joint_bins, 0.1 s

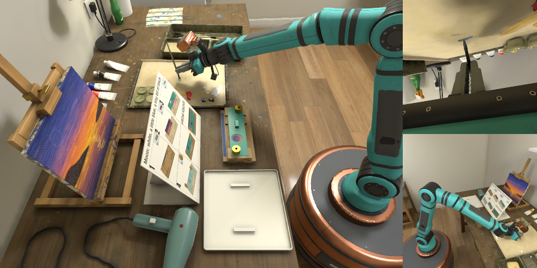R joints 45 15 105 90 21 -103, 741 -568 57, 83 -31 -47, 35 94 -1, 6. Base. Camera 811 361 763, -10 -62 -78, -98 21 -4

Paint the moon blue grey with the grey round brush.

128 128 128 128 128 128 0 128 128 128
